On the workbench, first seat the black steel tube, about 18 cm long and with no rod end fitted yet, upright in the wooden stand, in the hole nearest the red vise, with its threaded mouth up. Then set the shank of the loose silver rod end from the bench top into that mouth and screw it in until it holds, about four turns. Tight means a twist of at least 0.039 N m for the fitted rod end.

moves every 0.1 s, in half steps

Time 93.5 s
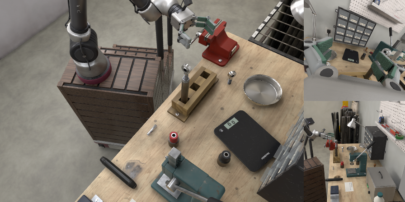C558 R533671426556510418418495443112

R498498502
R498498502515502479500
R500498502538506447500
R500498502552508426500
R500498502557510419500
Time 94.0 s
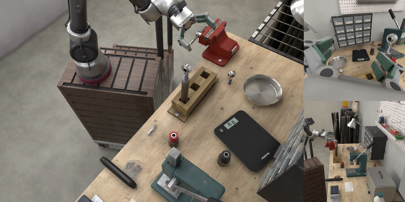C558 R533672426556510418424545453112

R498496502557510419500
R499496504557508419500
R498498502558508421500
R500498502558510421500
R500498502555510420500
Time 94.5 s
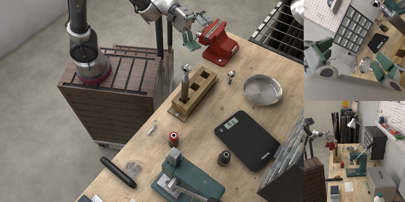C558 R533671426556510418482598499112

R498498502555510420500
R498498502558508421500
R498496502558508421500
R500498502558510421500
R500498502557510419500
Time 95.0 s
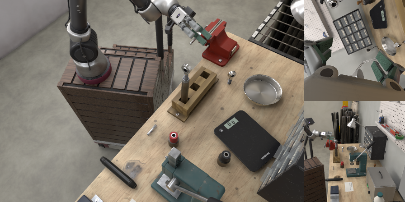C558 R533671426556510418554570546112

R498498502555508420500
R498498502556508422500
R500498502558510421500
R501496504558510421500
R498494502543506440500
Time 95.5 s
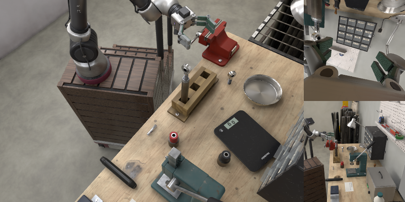C558 R533671426556510418582487555112

R494490499524502472500
R488480492515502491500
R484468489515502493500
R479460483521502490500
R472452476529502489500
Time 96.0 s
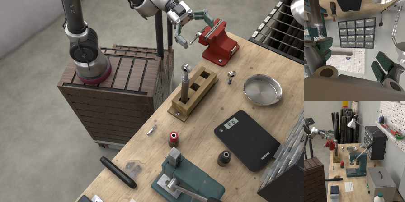C558 R529664423556518419581467549112

R465446472532502486500
R460446470532504486500
R458450467532506486500
R455452465532508484500
R453456463532508484500
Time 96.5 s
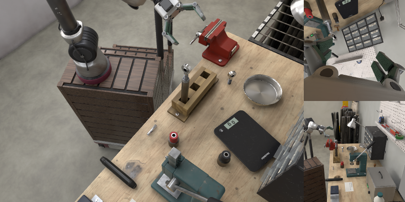C558 R518651413556534425576442531112

R451460462532510484500
R446466458532510484500
R444472457530512485500
R440478455530514483500
R440484455530514483500
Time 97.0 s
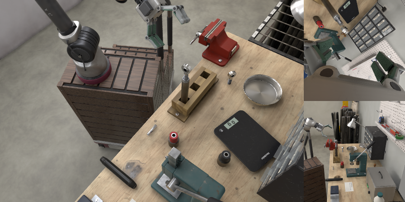C558 R502644401556546431566425503112

R437488454530514485500
R437494452528516485500
R437500452528518483500
R437506452528518483500
R437512450528518485500
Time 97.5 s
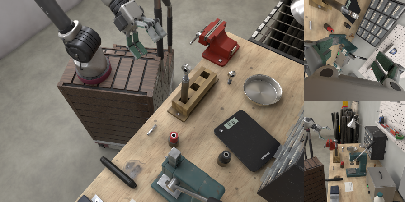C558 R485644387555555437551418473112

R437516450528520485460
R437522450526520485460
R437526452526520485460
R439530452526522483500
R441534451526522485500
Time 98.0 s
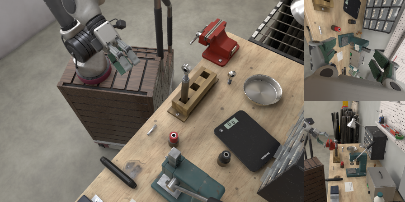C558 R467651374555560442529421446089

R441540451526522485465
R443544451526522485500
R443546453524522486500
R445548453524522486500
R447552452526522483500
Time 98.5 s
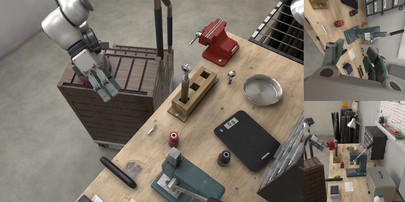C558 R452663361554564445504433426066

R452556453525522482500
R454556455523522482500
R456558457524522484500
R460562456523522482500
R464564457523524482500
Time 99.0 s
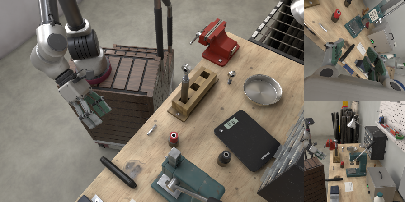C558 R439680348555566449476453415066

R469568459523524482500
R473570462523522482500
R479572461523522482500
R485572462523522482500
R492572465521524482500
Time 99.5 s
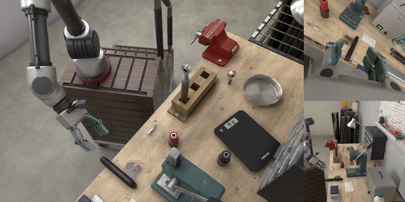C558 R433700336556567452452479415066

R499572468521522482500
R506566473520520484500
R508554478516516487500
R508538486510512490500
R505524493507508495500
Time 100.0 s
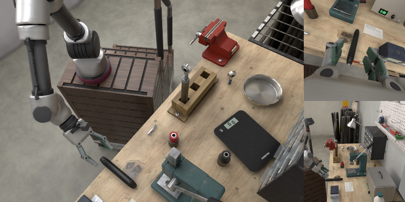C558 R434716330557567453437499422066

R504510497504504497500
hold
hold
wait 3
R501494504
hold
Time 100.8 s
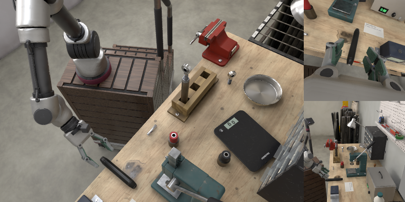C558 R435717330557567453437500423066

hold
R502500502500500500486
R509508494
R520518486
R534532474
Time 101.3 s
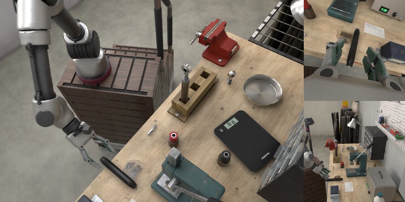C558 R437719328557567453437500423058

R545544466
R543544466
R534536474
R522522484
R513510492
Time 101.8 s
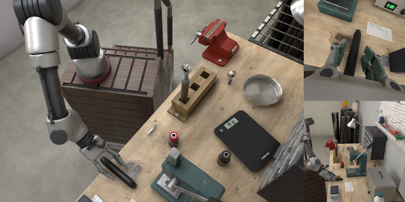C558 R446730320557567453437500423052

hold
hold
hold
R500498502500502500460
R500498502500502500460
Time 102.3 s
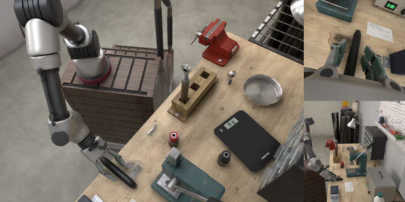C558 R447730319557567453436500423052

R500498502500500500460
R500496502498500500460
R500496502498500500466
hold
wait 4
R500484502
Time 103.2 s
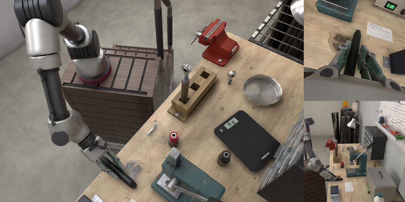C558 R447730319557567452436500423028

R501468504500498500500
R502446510499496504500
R502430514495494507500
R504438513493494507500
R504458510495494507500
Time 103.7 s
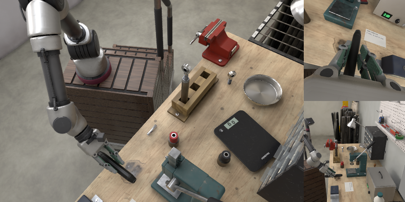C558 R447718322556569453439495421028

R501478506
hold
R500494502
hold
hold
R501488506496498503500
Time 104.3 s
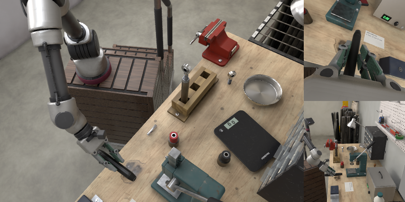C558 R448716322555569454441493420028

R502480510495494505500
R505468517494490511500
R508458525491484516500
R512448533489480520500
R513446538488478522500
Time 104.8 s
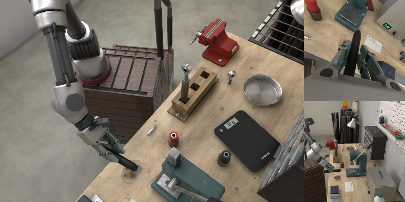C558 R450707328551574456455480413028

R516446544486476525500
R517450550488476524500
R519454552488474522500
R522458555488474522500
R524460557490474522500
